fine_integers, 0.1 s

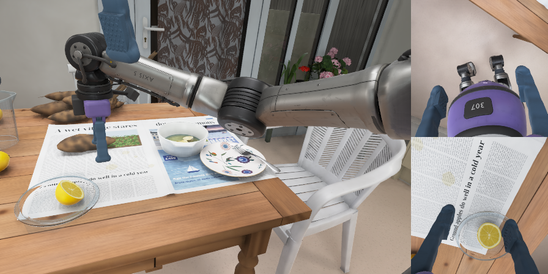R 623 -325 110, 0 0 -100, -76 65 0, 71. L 371 -62 377, 0 0 -100, 0 -100 0, 100. Camera 212 70 414, 33 -83 -44, -91 -41 9
62258,-32454,10974,13185,-28493,-41,7131,37149,-6158,37677,-31413,1,-1,10000

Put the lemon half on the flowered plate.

63073,-27614,10574,13556,-28317,-40,7131,37156,-6159,37660,-31416,0,3,10000
